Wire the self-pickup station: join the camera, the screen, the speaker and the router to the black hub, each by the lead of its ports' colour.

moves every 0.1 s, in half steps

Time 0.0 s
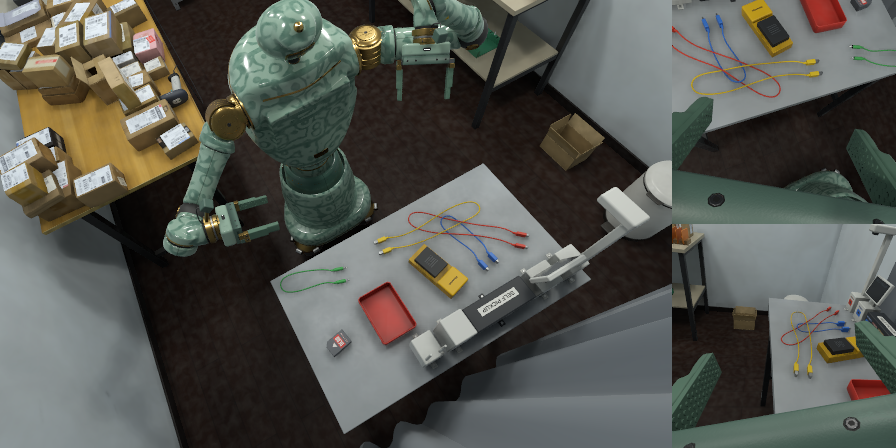C563 R436700359591520536541463417110e359742381 L534687428496575434400497502110e578695497

R500500500500500500460
R507504496501510504460
R520514489501524512460
R537530476505536519476 L499498502
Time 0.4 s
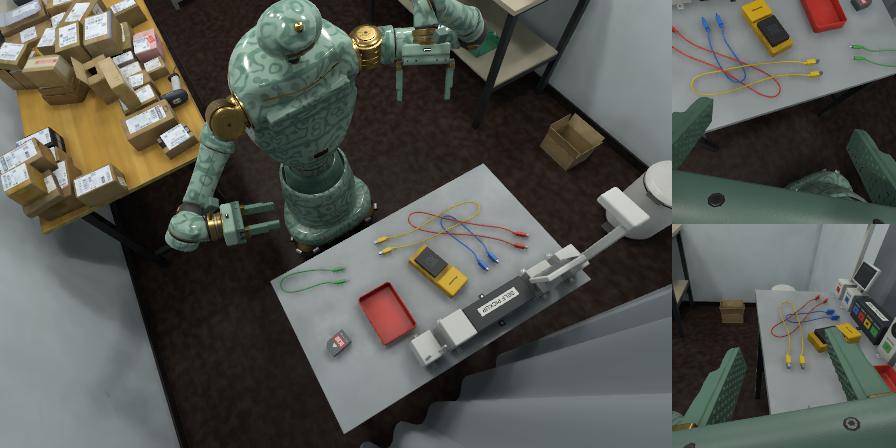C563 R439703357593525525533466412052e359742382 L534687428496576435400497502110e578695497

R557544465508546523500
R572556458509554527500e517508496
R577562454511554526500e528506487
R578562456512554522500e536502481
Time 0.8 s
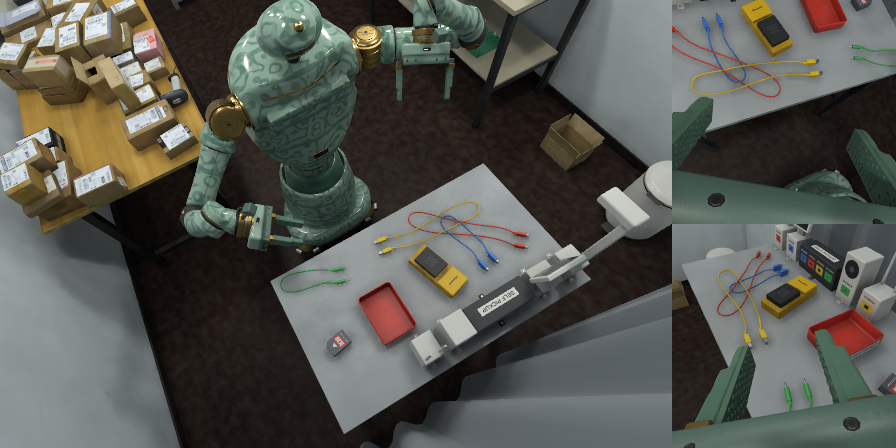C563 R455715348590542492502477403051e362743381 L534687428496576435400497502110e578695497

R578562456513554521500e550502476
R576560457515552519500
R576562459514552517500
R571560462516552517500e566482465
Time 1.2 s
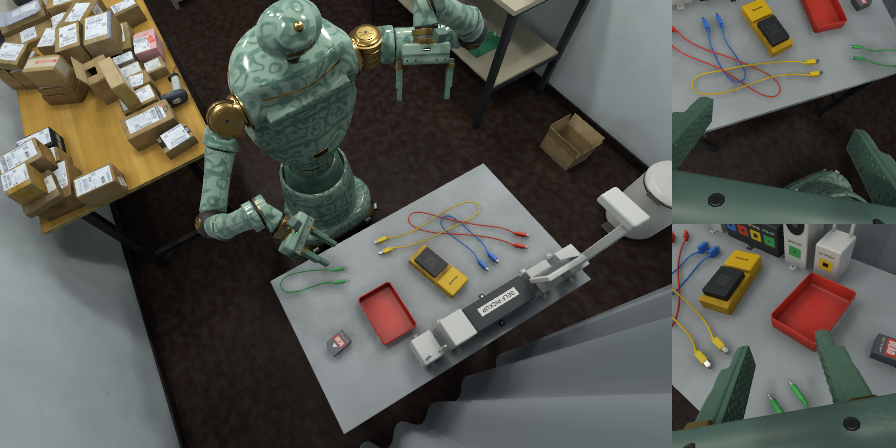C563 R472729338575556465467487407051e375744375 L534687428496576435400497502110e578695497

R564554466516548515500e554460460
R560552469515546513500e541426449
R558554469517546510500e542394443
R554554466519548510500e556394451
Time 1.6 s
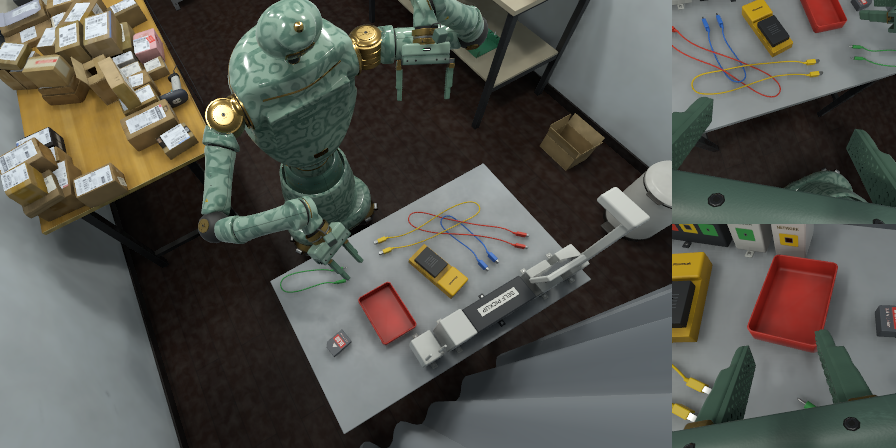C563 R486741331554568451437494422051e385729364 L534687428496576435400497502110e578695497

R550552467520550507500e579414468
R545550473518550508500e589440485
R533540482516544506500e581458495
R518528489514534505500e558470500
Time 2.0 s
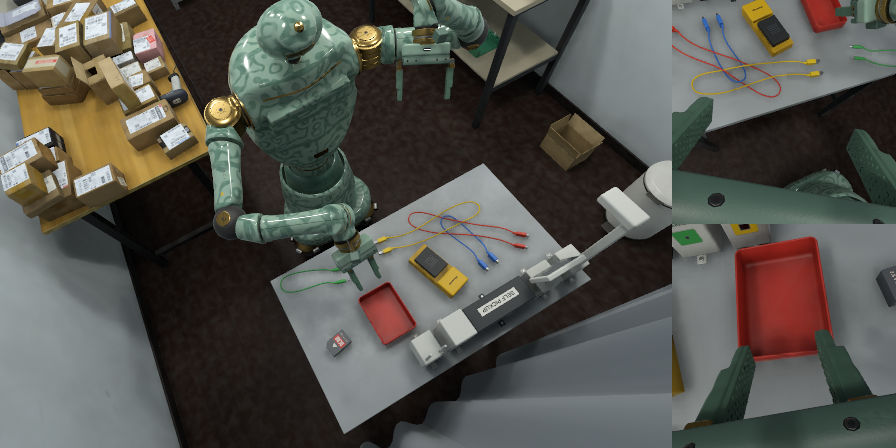C563 R495751326533577446415499447051e403715360 L534687428496576435400497502110e578695497

R505512497509520502500e529482501
R500502500
hold
hold
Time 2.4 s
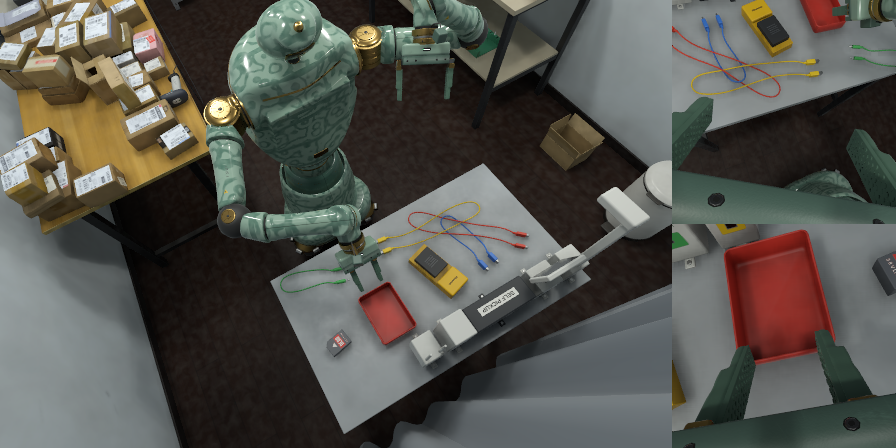C563 R495752326529579446412500452051e407712360 L534687428496576435400497502110e578695497

R509526487e511500502
R518552473e521502503
R523562468e528504506
R522560470e531506507
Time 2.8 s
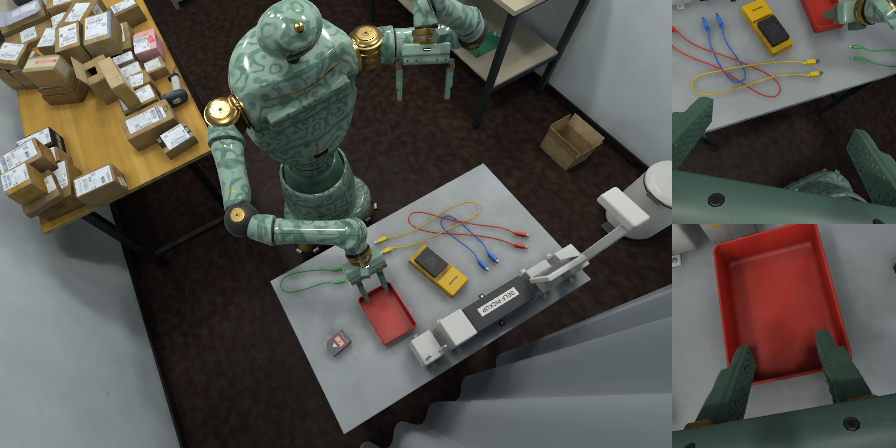C563 R499762321529579446412500452051e411713361 L534687428496576435400497502110e578695497

R509546487e518502506
R497532505e502496501
R490516519e493488496
R486506526e486482493
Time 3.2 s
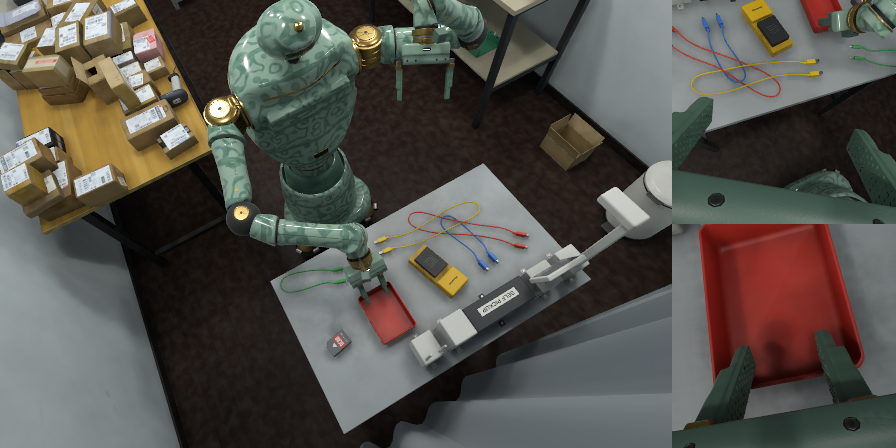C563 R499770322530579446412500452051e413712361 L534687428496575435400497502110e578695497

R484500527e484484494
R484496527500500500500
R492478516
R497456505
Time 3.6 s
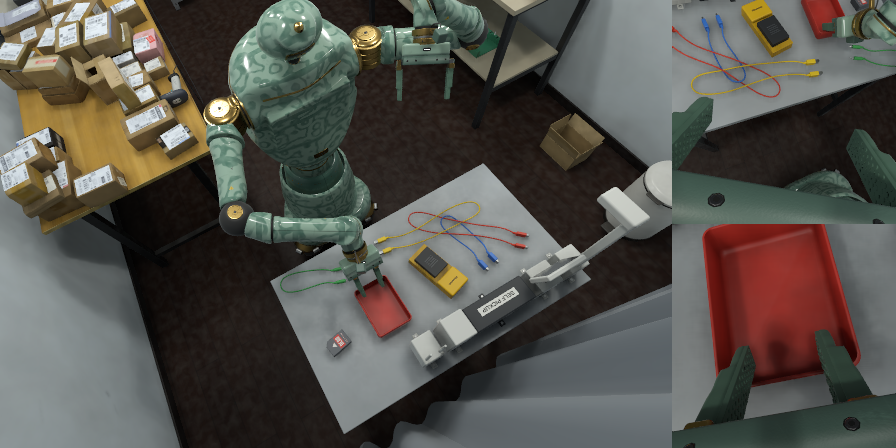C563 R497767326530579446412500452051e410709360 L534687428496575435400497502110e578695497

R493438514
R483430533
R473438550498500500500
R466454562498500499500
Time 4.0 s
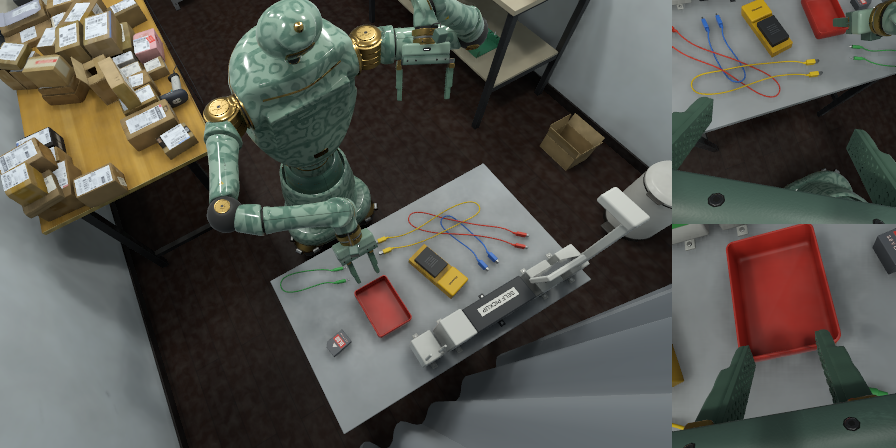C563 R492753334530578445412500452051e405701359 L534687428496575435400497502110e578695497

R464466564498500499500
R467474559498500499500
R473478550
R480486538
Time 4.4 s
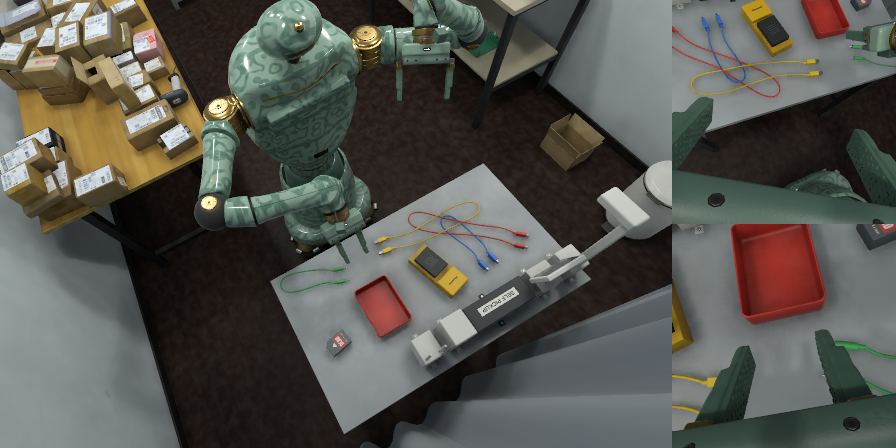C563 R486748346531577444412500452051e399696358 L534687428496575435400497502110e578695497

R489492521498502500500
hold
R500500500500500500500
R500498500
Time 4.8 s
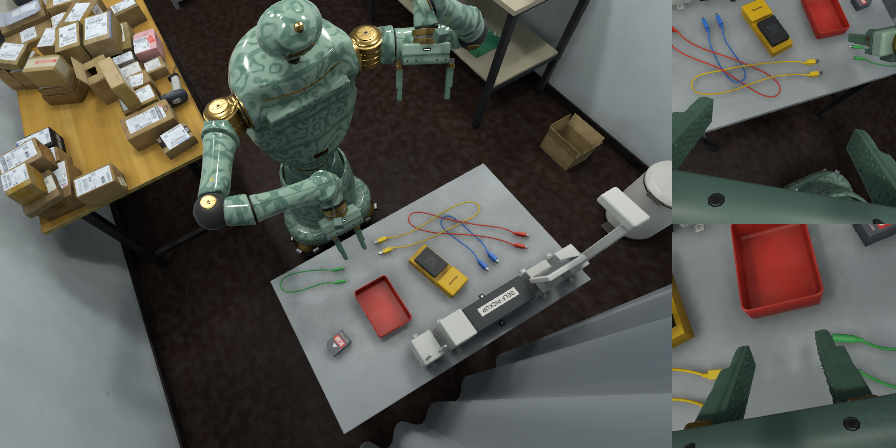C563 R485747347531576443412500452051e399695358 L534687428496575435400497502110e578695497

hold
B502504500
B504510499
B507517499
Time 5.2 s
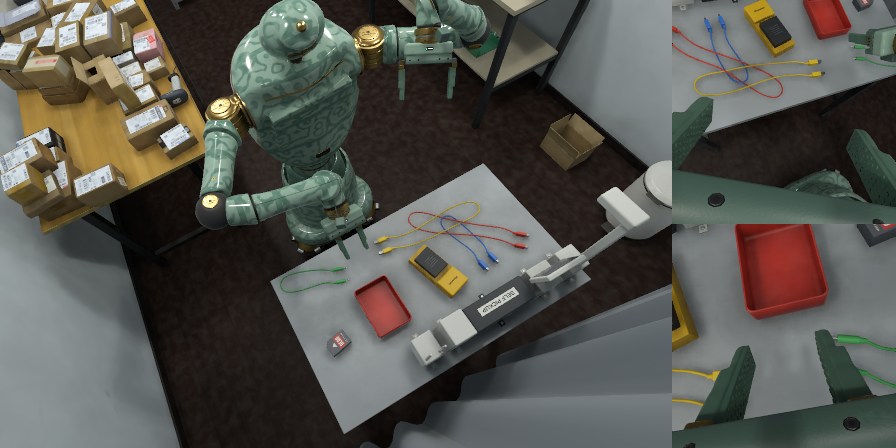C563 R487747348531576443412500452051e401695359 L536687429496576435400497502110e580695497

B510524499
R500500502 B513531499
B516537498
B518542498
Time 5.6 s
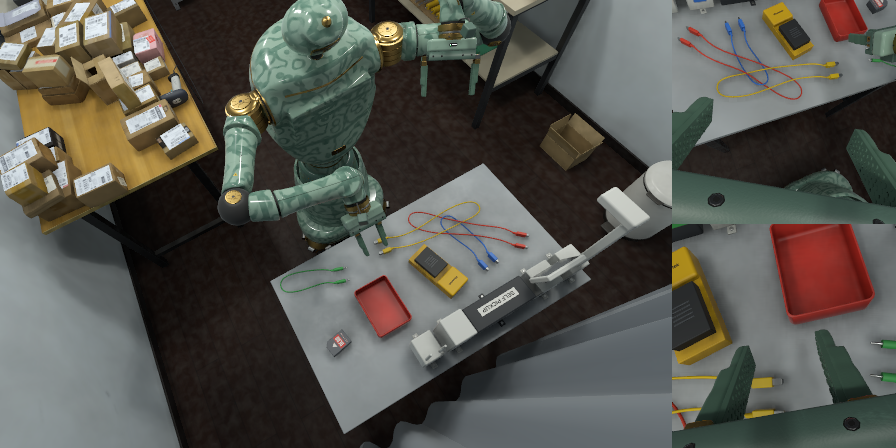C563 R503747350530576443412500453051e415695361 L552687430496575435400497503110e594695499

B520546497
B522551497
B523555497
B523556497
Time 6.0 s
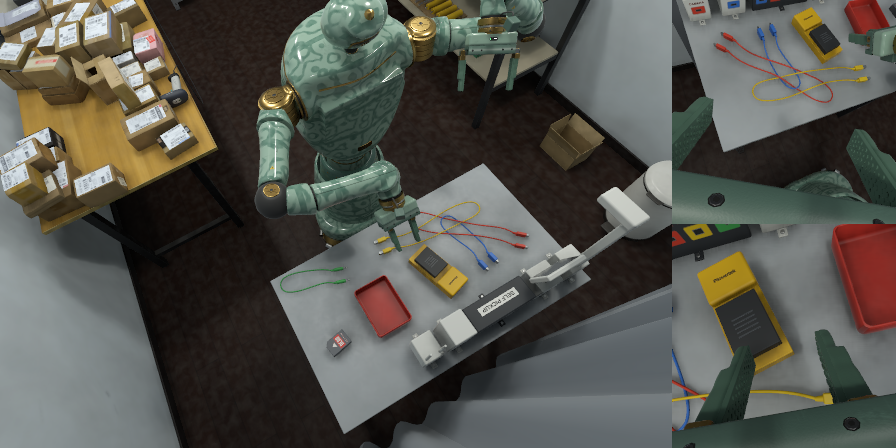C563 R526747352530576443411500454051e437695364 L576687432495576435400497503110e618695500

B524557497
B525557497
B525558497
B524556497
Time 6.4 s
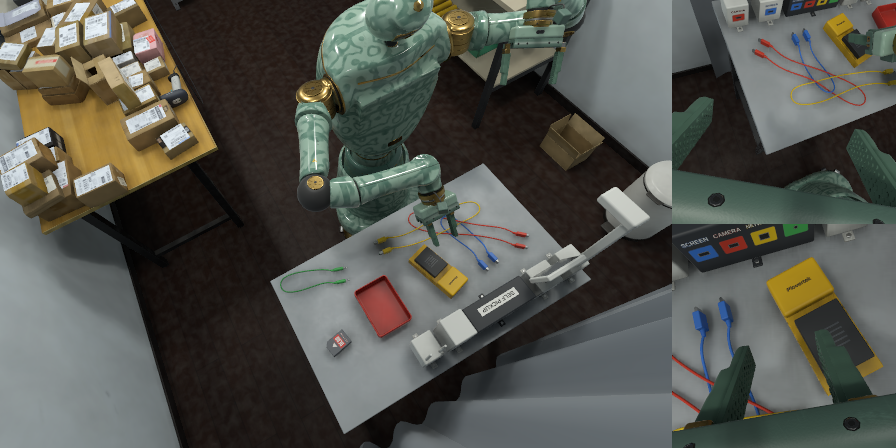C563 R552747355529576443411500454051e464695367 L603687434495576435400497504110e646695502

B523554498
B521551498
B520547497
B518541498
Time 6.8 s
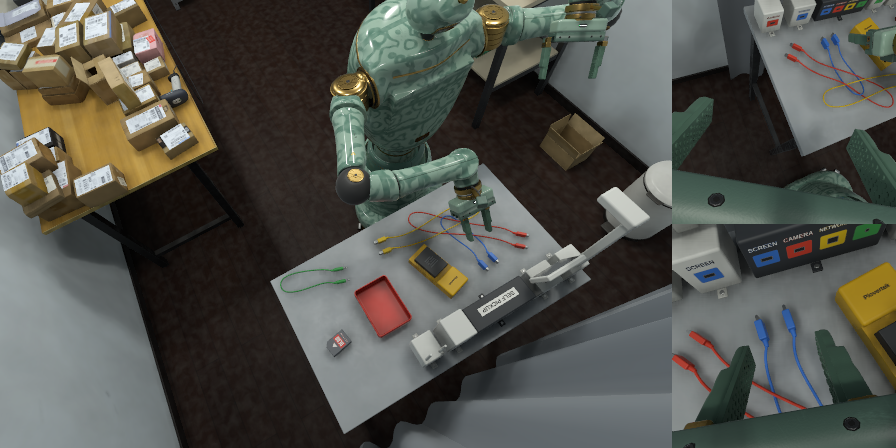C563 R575747357529576442411500455051e487695370 L627687436494575435400497505110e670695503

B516537498
B513531498
B510524499
B507517500
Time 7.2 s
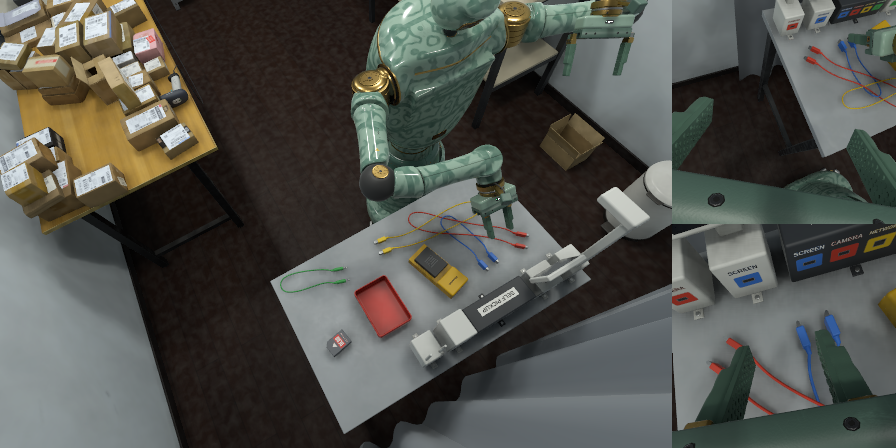C563 R588747358528576442410500455051e502695372 L640687437494575435400497506110e685695504

B504510499
hold
hold
R480498484
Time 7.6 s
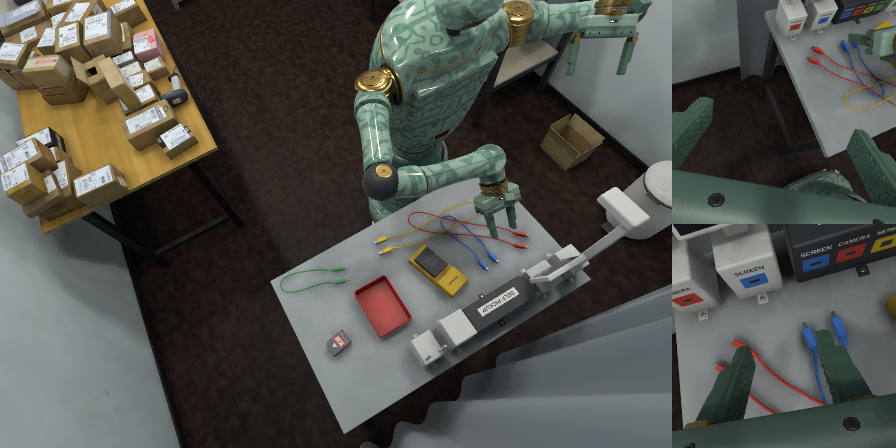C563 R589747358529576442410500455051e504695372 L641687437494575435400497506110e688695504

R461496466502498501500
R447496453504498501500
R437496443504498501500
R431496438
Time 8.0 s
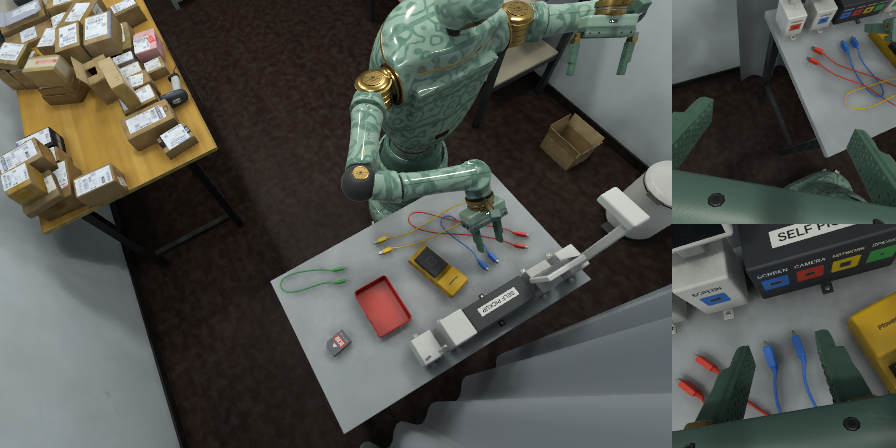C563 R577747346529578445411500454051e491696373 L641687437494575435400497506110e688695504

R431496438502498501500
R431496438502498501500
R429498437502498501500
R432502440502500501500
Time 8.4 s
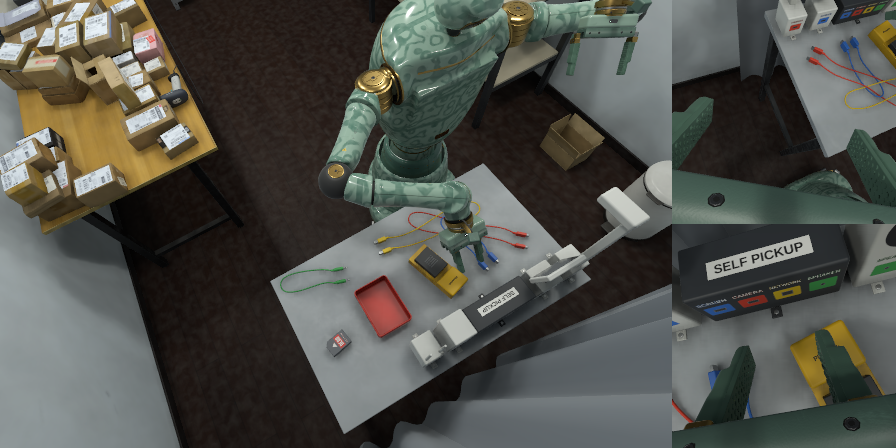C563 R561746333529580447412500453051e476698377 L641687437494575435400497506110e688695504

R440506447502500501500e461500516
R455510459502498501500
R469512473
R483508488
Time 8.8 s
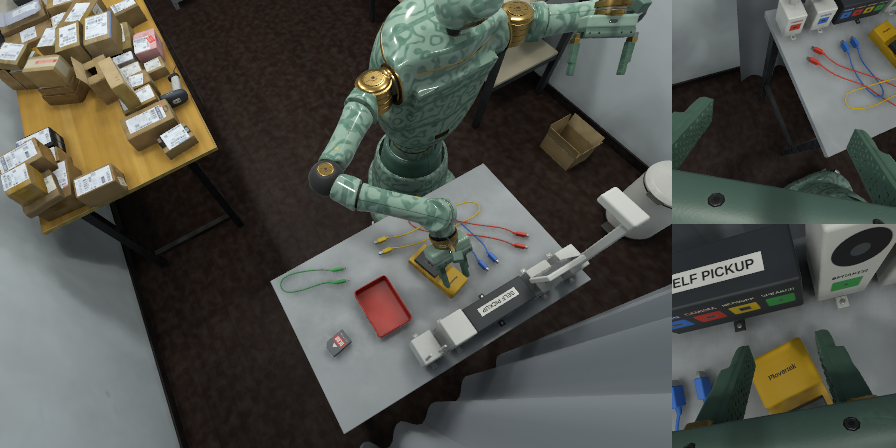C563 R553749325528581448412500452051e470698380 L641687437494575435400497506110e688695504

hold
hold
hold
hold
hold
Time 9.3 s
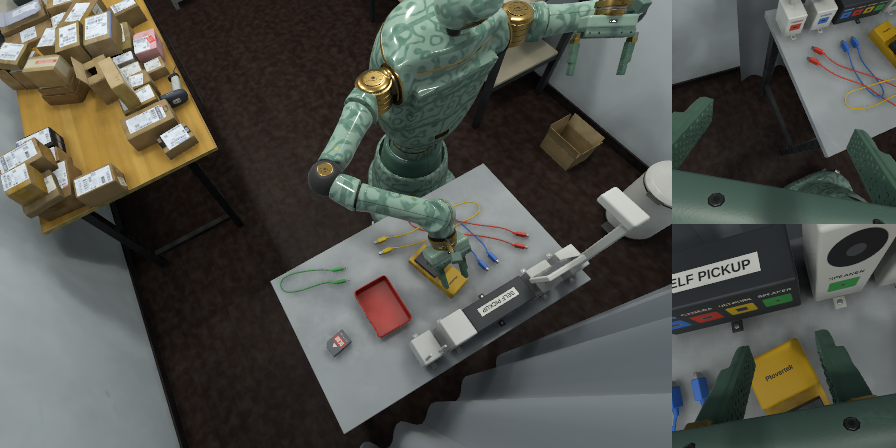C563 R552749325528581448412500452051e469699380 L641687437494575435400497506110e688695504

R502498501
hold
hold
hold
R502510493512500507500
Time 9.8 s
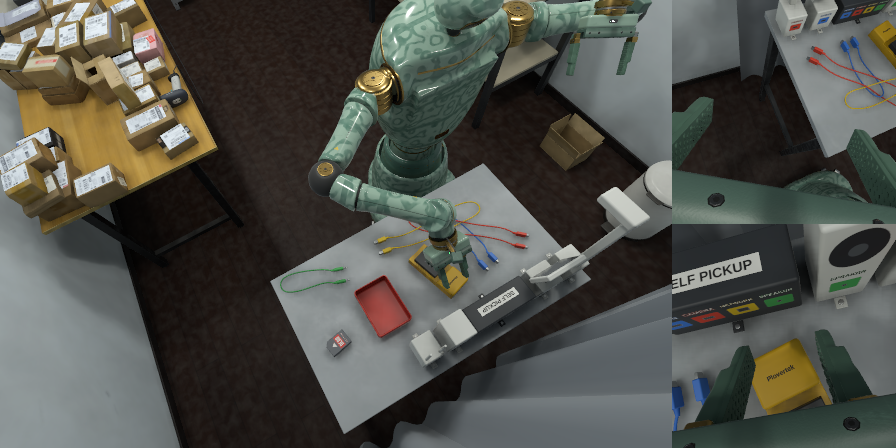C563 R553749325528581448412500452051e470698380 L641687437494575435400497506110e688695504

R509520485524500513500
R514526482529500516500
R514528482529500518500
R512526483529500518500
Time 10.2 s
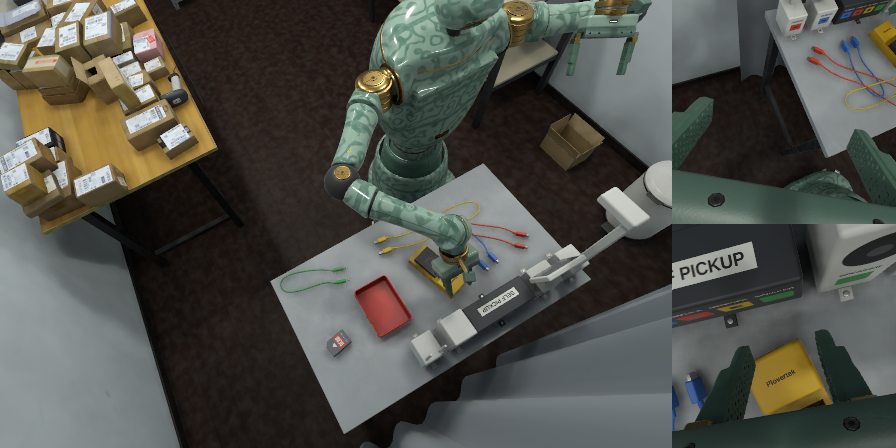C563 R555754321518592466412500452051e482697375 L641687437494576435400497506110e688695504

R511526485528500514500
R509528487518500508500
R506532490505500505500
R502534491
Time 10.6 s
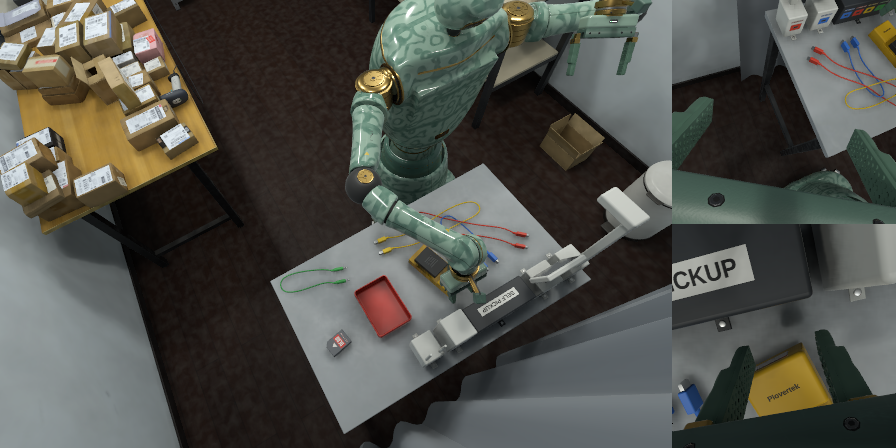C563 R557760318512597479412500452051e494699373 L641687437494576435400497506110e688695504

R502534491
R502536493
R501536498
R496524507
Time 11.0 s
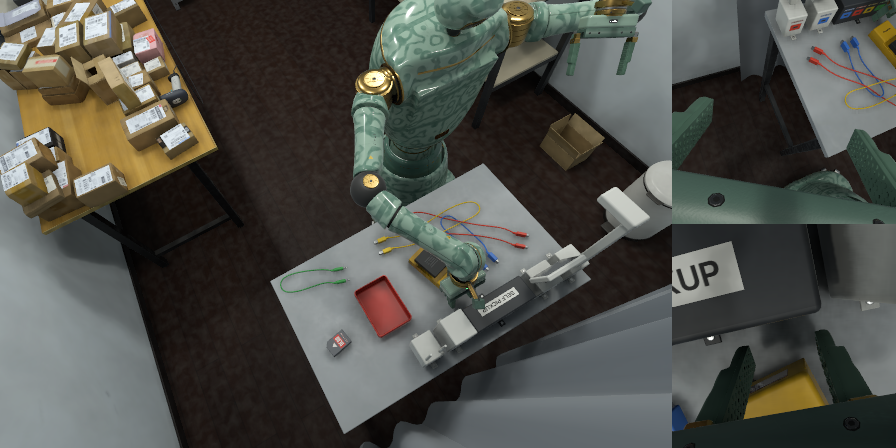C563 R558769316511597479412500452051e496703372 L641687437494576435400497506110e688695504

R488512519
R486504526
R484500529
R484498529502500500500
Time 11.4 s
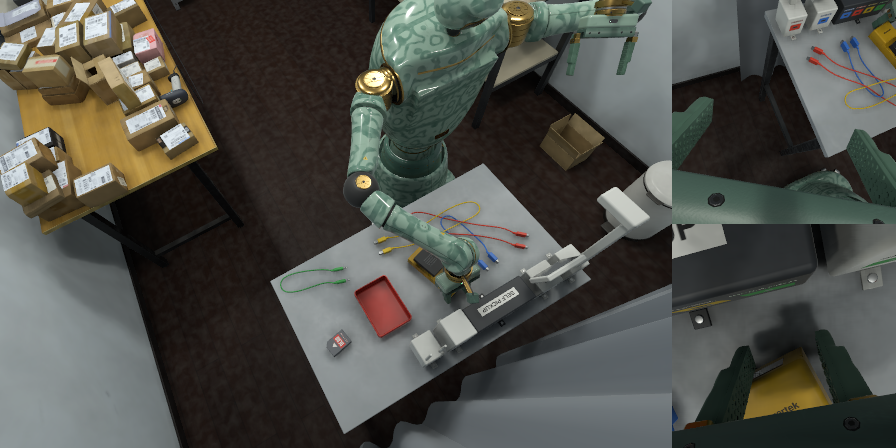C563 R556771321511597478412500452051e491704373 L641687437494575435400497506110e688695504

R486496526
R494480510500500498500
R502462493495500497500
R504450493491500496500
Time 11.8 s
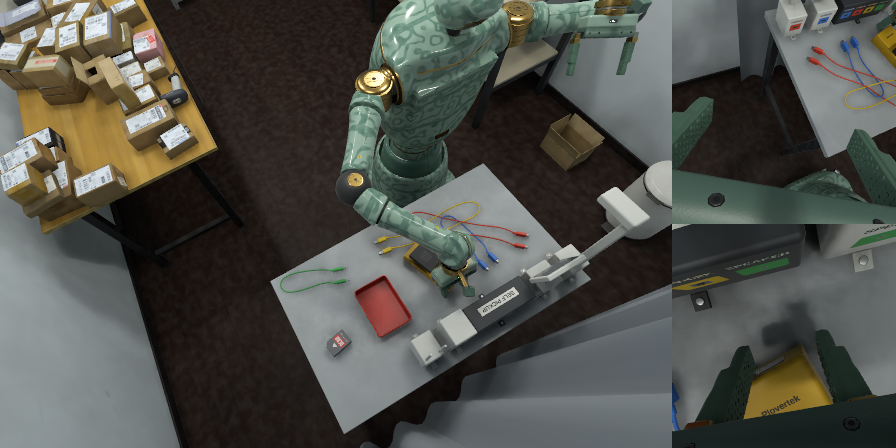C563 R554767323513597477412500452051e487702374 L641687437494575435400497506110e688695504

R503444497486500493500
R500450500486500493500
R500460500488500495500
R500478500495500495500
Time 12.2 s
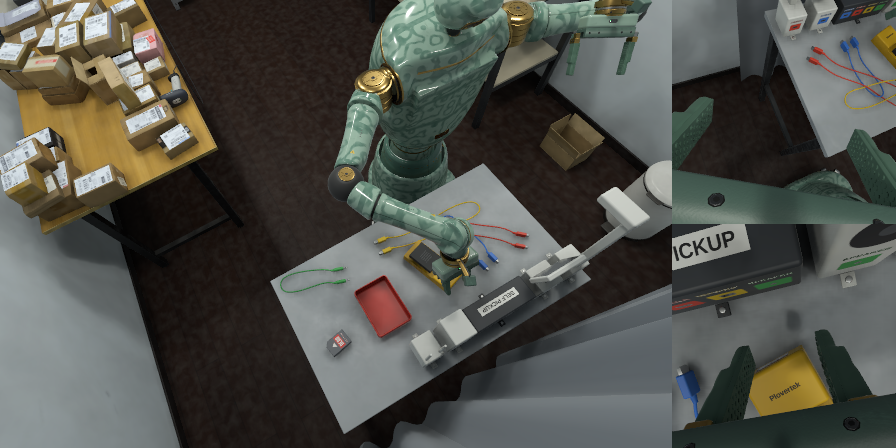C563 R554757323516594469412500452051e482698375 L641687437494575435400497506110e688695504

hold
R500500502500500500500
R500500502
R503500503500498500496
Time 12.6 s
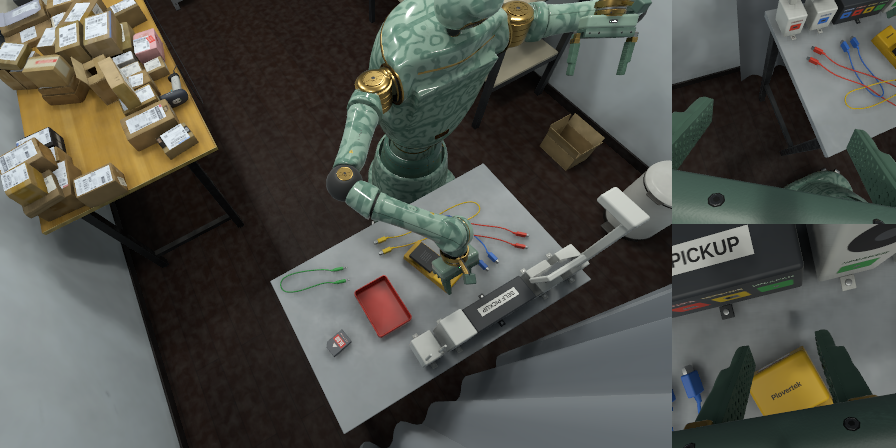C563 R555756323518593467412500452051e481698375 L641687437494575435400497506110e688695504

R511498512495490497500
R527498524493482496500
R548498546490474492500e496500501
R567498564487468491500
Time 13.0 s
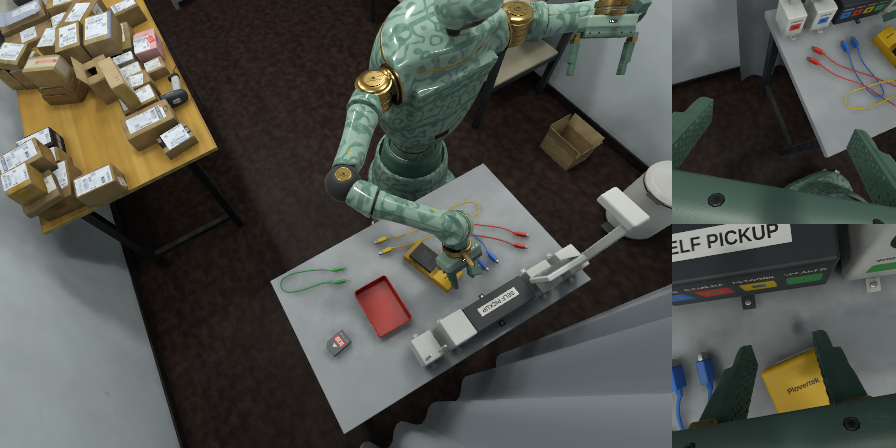C563 R561756328525590466419500441047e480698375 L641687437494576435400497506110e688695504

R576498574487468489500
R581500579488468486500
R581502579488468486500
R579502580489468488500
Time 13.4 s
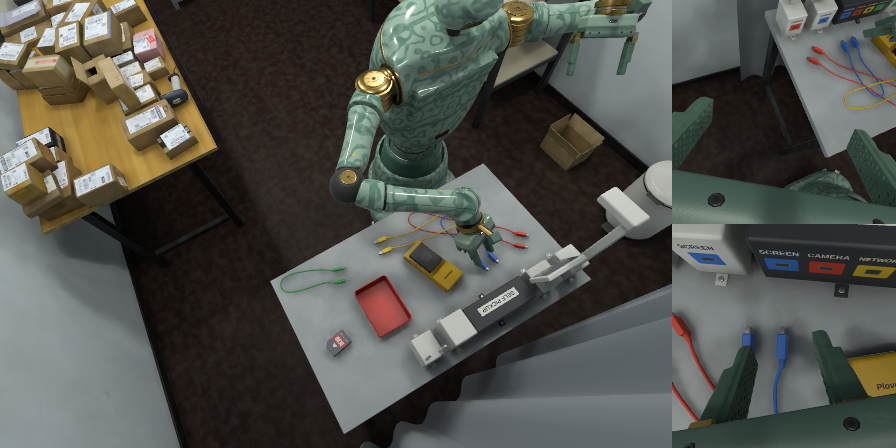C563 R578756345542584465436500423047e484701374 L641687437494576435400497506110e688695504

R580502581490468486500e535512493
R582504583492466485500
R574506577492468485500
R566510566494470485500
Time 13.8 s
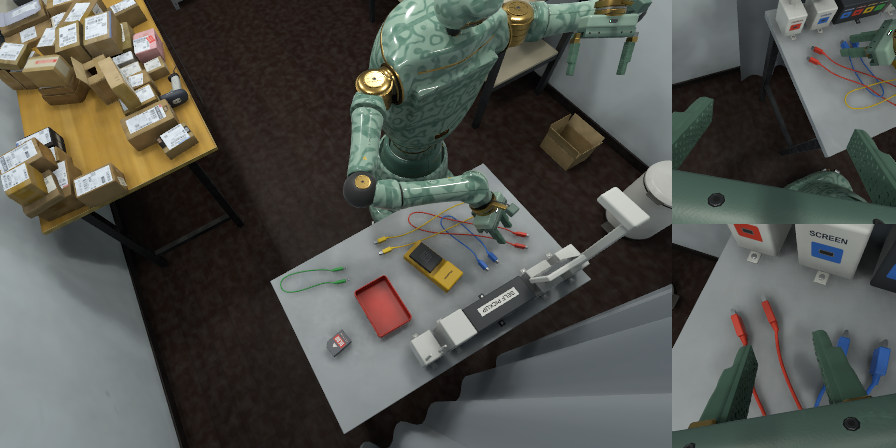C563 R594757361556578471454500411047e492705373 L641687437494576435400497506110e688695504

R546510546495474487500
R526510529498482490500
R509506512499490494500
hold
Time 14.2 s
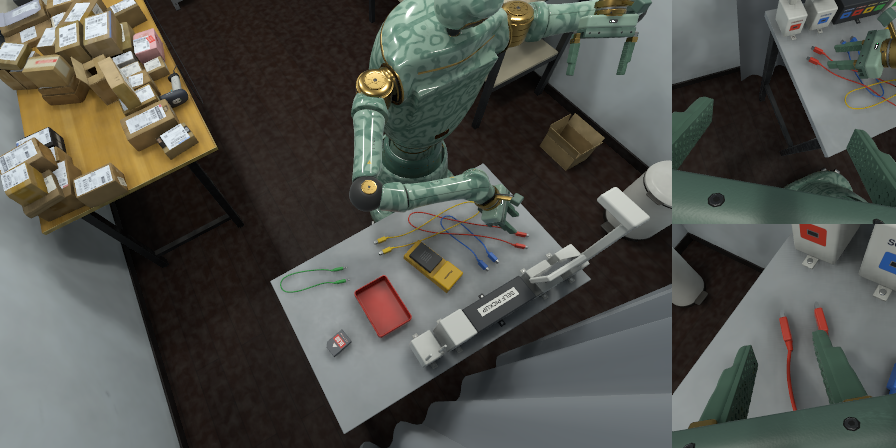C563 R603759370566572479470500405047e495710373 L641687437494575435400497506110e688695504

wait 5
R498500500
hold
hold
hold
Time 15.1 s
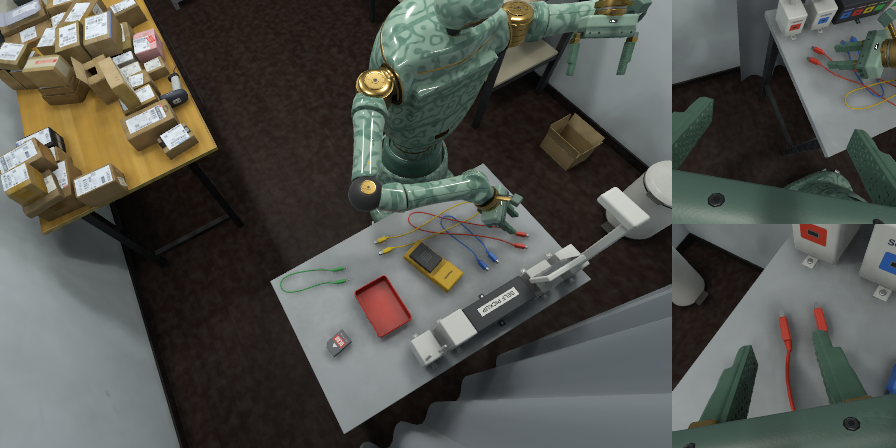C563 R603759370567571479470500405047e494710373 L641687437494575435400497506110e688695504

R510506500488498503461
R522514499477498508500
R530518497471498509500
R532520496471496509500
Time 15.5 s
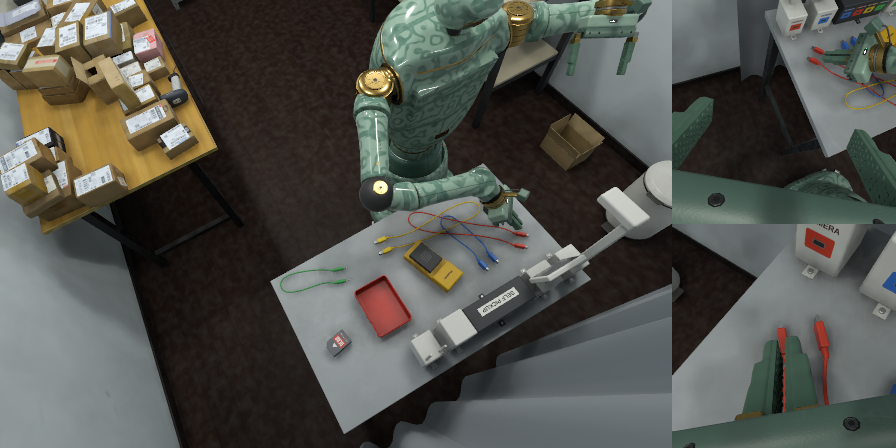C563 R608763369563570468472482406005e501710373 L641687437494576435400497506110e688695504

R529526499475496508500e549498500
R522528499483498504500e549474500
R514526499490500502500e549446498
R505522495e541440500
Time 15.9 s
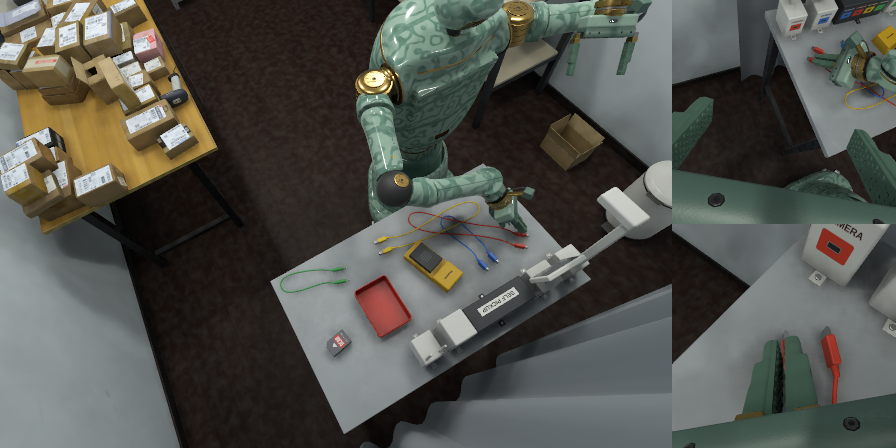C563 R612769369562569461474471408005e513705373 L641687437494575435400497506110e688695504

R501514494e523460503
R499504494504500499500e509482502
R497502495516500496500e485498497
R496504493531500492500
